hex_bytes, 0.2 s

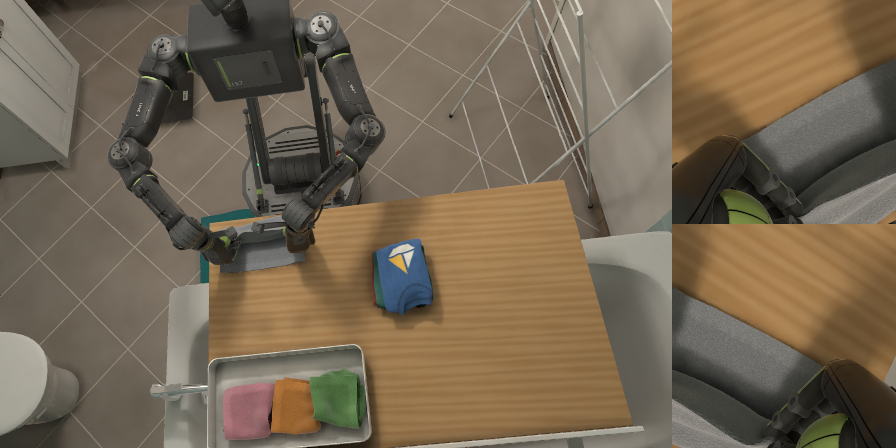R -435 1342 511, 15 72 68, 9 67 -73, 0, tips 13 37 125, 22 50 126, 2 50 125, -13 47 122, -27 49 109. L -280 1341 533, -30 71 63, -8 -68 73, 0, tips 15 -36 125, 21 -50 126, 2 -49 125, -12 -47 122, -28 -49 109. Base. Camera 2248, -10 92 38, 99 11 0

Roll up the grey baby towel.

7E578A85C7908097FEFF88008008008008008008008008008008008008008008007E587685686C80281AFFF800800800800800800800800800800800800800800800800800800
